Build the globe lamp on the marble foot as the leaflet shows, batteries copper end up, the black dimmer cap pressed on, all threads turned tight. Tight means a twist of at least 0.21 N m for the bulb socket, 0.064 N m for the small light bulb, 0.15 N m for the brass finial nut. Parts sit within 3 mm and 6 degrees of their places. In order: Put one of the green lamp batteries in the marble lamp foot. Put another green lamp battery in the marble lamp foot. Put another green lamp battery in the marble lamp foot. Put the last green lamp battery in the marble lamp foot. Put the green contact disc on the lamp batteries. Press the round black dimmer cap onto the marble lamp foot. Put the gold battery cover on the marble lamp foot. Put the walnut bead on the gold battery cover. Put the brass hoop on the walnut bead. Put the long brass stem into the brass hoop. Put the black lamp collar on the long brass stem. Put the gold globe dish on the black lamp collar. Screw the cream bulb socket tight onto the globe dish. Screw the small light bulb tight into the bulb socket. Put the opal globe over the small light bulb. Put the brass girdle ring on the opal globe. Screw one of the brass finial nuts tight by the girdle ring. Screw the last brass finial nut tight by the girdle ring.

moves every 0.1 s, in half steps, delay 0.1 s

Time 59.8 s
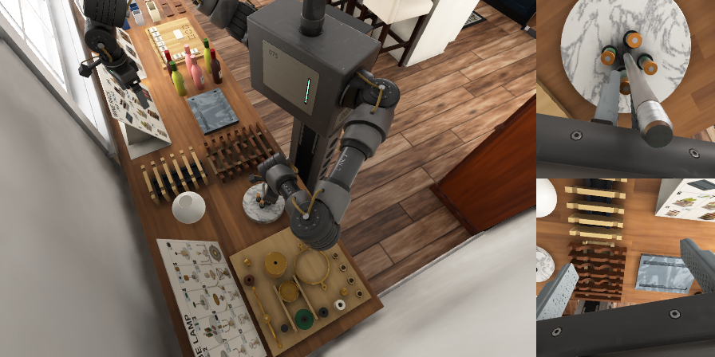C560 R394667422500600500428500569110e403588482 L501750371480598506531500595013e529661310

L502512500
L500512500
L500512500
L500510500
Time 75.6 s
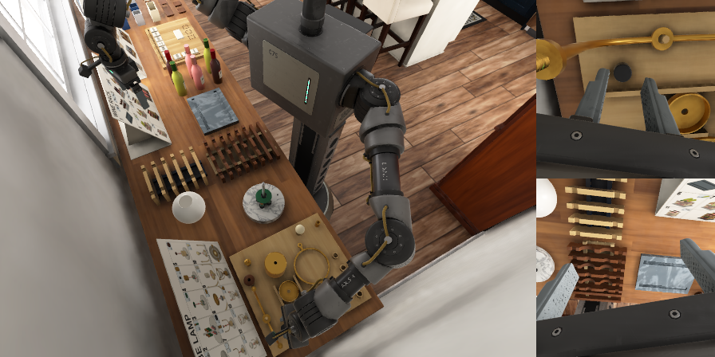C560 R394667421500600500428500569110e402588482 L514754258480598496479500598036e569656298

hold
hold
L498510500
L498522500
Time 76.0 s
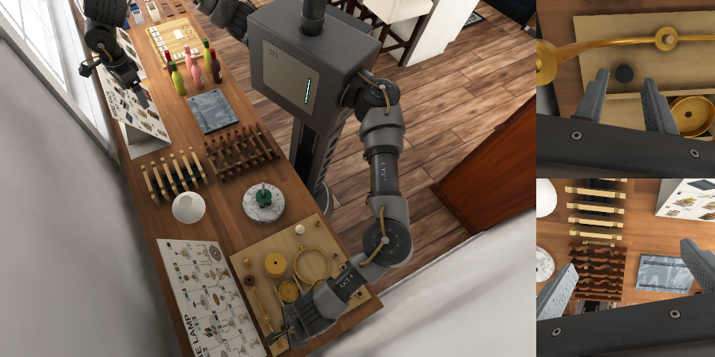C560 R394667421500600500428500569110e402588482 L514755258480598496479500598036e568657298

L498538500
L498546500
L498542500
L500528500
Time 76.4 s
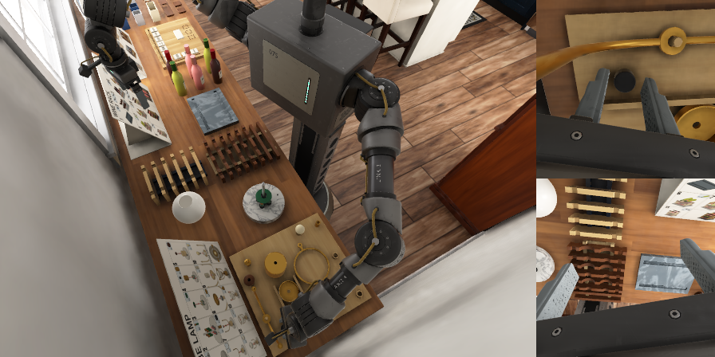C560 R394667421500600500428500569110e402588482 L513763258480598496480500598036e565661299

L500512500
hold
hold
L500500500500500500464
hold
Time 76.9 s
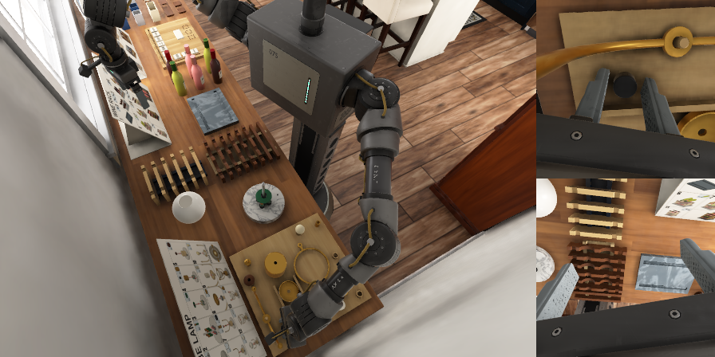C560 R394667422500600500428500569110e402588482 L513765258480598496480500598036e564664300

hold
hold
hold
hold
L500488500
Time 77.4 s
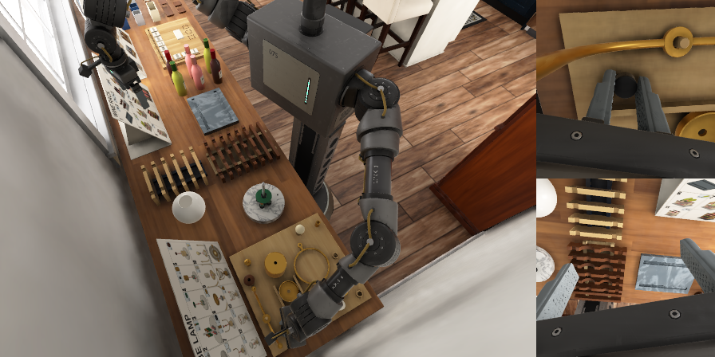C560 R394667421500600500428500569110e402588482 L513765258480598496480500598023e564664300

L499474504500498500500
L495456522500494500500
L489446548500488500500
L483440574500482500500
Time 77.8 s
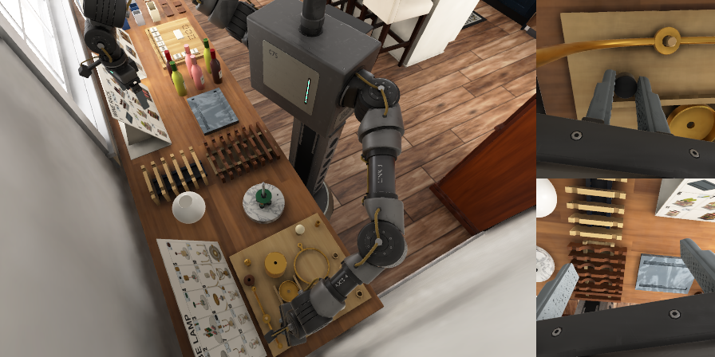C560 R394668421500600500428500569110e402588482 L513760261480598495477500597023e567661299

L478444594502478500500
L476448603502476500500
L474450605502476500500
L474450605502476500500e497476497
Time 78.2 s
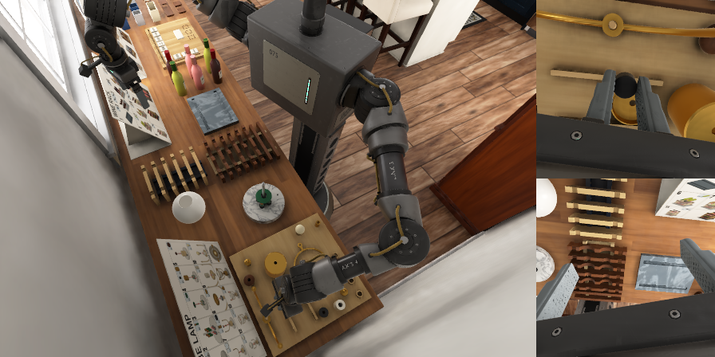C560 R394667422500600500428500569110e402588482 L509748279481598492462501593023e575655297

L475452607502476500500
L477454609502474500500
L479458610500474500500
L482464613500474500500e441484502
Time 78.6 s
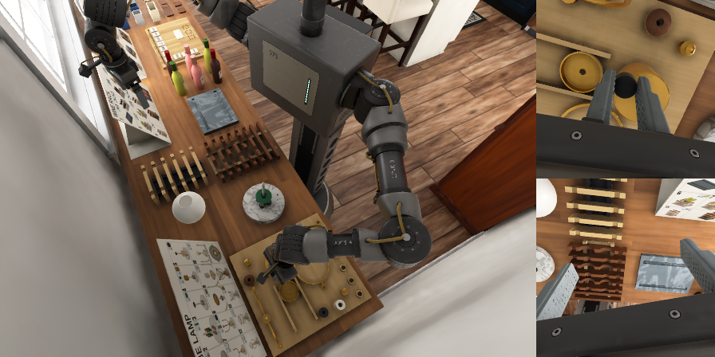C560 R394667422500600500428500569110e403588482 L504739300482598489447500585023e574651297

L487472614501474498500e422466502
L491480617501472498500e399446508
Re500498500 L498488620501472498500e383436520
L505496622502472500500e372450531
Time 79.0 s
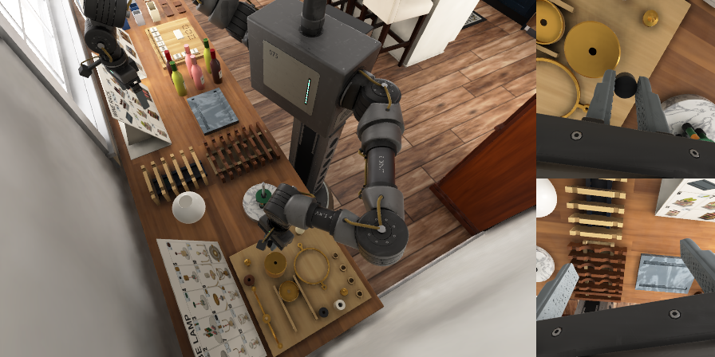C560 R394667421500600500428500569110e403588482 L502733323484598485432500573023e560645298

L510504619501474498500e361460546
L514510618501474498500e352480561
L518518615501474498500e343484581
L522526616502474500500e341504600
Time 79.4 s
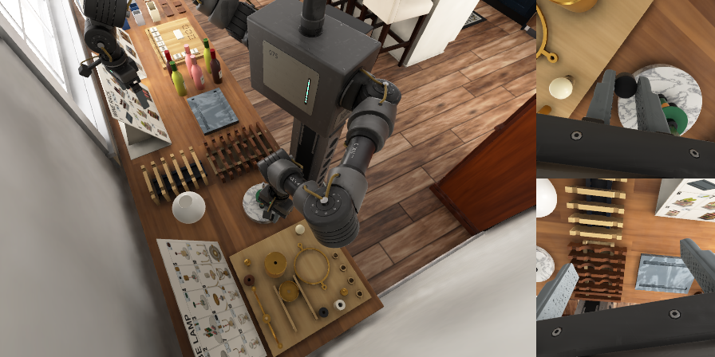C560 R394667421500600500428500569110e403588482 L504734346487598483420500560023e533636306

L524528614500474500500e343516623
L526528615500474500500e349518648
L525532611500474498500e365526663
L524540605500474498500e394546656
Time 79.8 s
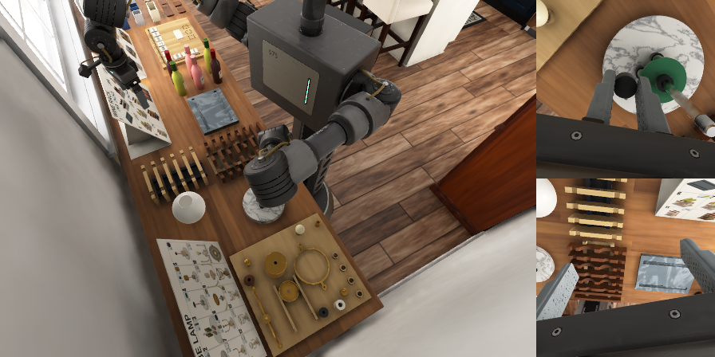C560 R394667421500600500428500569110e403588482 L509740369490598481411500545023e502638330

L520548590500474500500e432572619
L508552543500482500500e478570546
L498554499502490500500e515556484
L492542475
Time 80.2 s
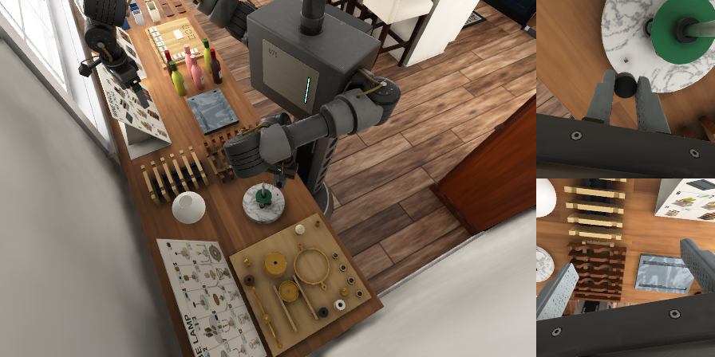C560 R394668422500600500428500569110e403588482 L512750383494598480405501532023e488650353

L494524475
L497510486
hold
hold
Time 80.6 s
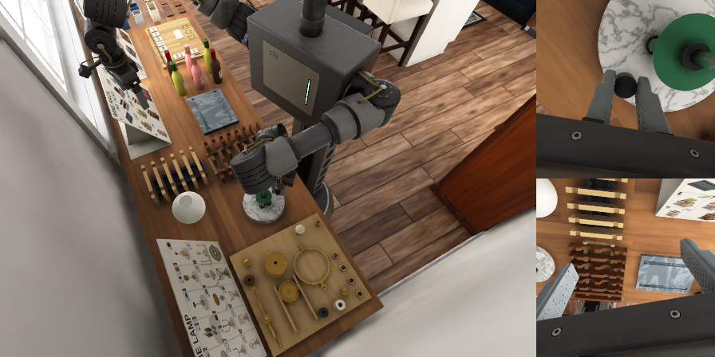C560 R394667421500600500428500569110e403588482 L511754378494598481405500531023e492654346

hold
hold
L502504500
L500506502
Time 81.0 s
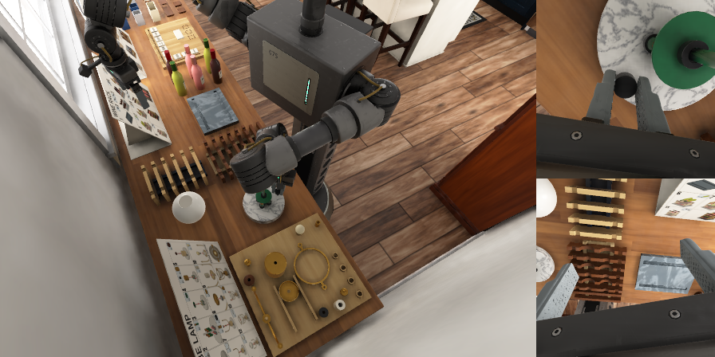C560 R394667421500600500428500569110e403588482 L511754379494598481405500531023e492654346

L500512502
L500516502
L500516500
L500512498
